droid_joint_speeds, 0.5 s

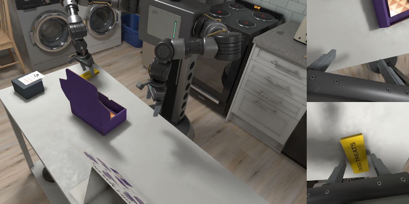R joints 101 41 -123 111 -68 10 -23, 428 -316 34, -21 0 -98, 1 -100 0, 64. L joints 111 36 -111 105 -72 14 -57, 530 248 161, 4 -8 -100, -59 -81 4, 110. Torso joints 675. Camera 1252 735 918, -63 -42 -65, -61 79 8

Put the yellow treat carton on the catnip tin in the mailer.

[-0.08, -0.01, -0.01, -0.05, 0.04, -0.05, -0.03, 0.42, 0.00, 0.00, 0.00, 0.00, 0.00, 0.00, 0.00, 0.00, 0.000]
